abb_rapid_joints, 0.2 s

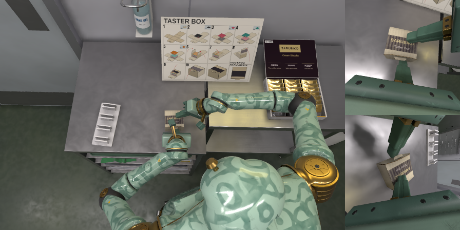R joints 66 38 -84 107 -130 45 79, 469 -19 914, 27 66 -70, 25 66 71, 0. L joints 38 22 -68 123 45 -109 88, 407 17 897, 55 -22 -81, -37 -93 0, 0. Torso joints 353. Base. Camera 117 144 1934, 33 -13 -93, -35 -94 0
T_ROB_R: MoveAbsJ [65.8,38.3,-84.3,107.1,-129.6,45.3,79.0], vmax, fine, tool0;
T_ROB_R: g_MoveTo 0.0;
T_ROB_L: MoveAbsJ [38.3,21.8,-67.7,122.6,45.5,-109.0,88.0], vmax, fine, tool0;
T_ROB_L: g_MoveTo 0.0;
Set_torso [353.4];
Set_base [0.0,0.0,0.0];

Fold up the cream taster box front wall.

T_ROB_R: MoveAbsJ [67.0,40.0,-83.9,109.1,-128.2,46.8,78.5], vmax, fine, tool0;
T_ROB_R: g_MoveTo 0.3;
T_ROB_L: MoveAbsJ [40.1,23.8,-64.8,125.9,54.4,-112.8,85.8], vmax, fine, tool0;
Set_base [0.0,0.1,0.0];
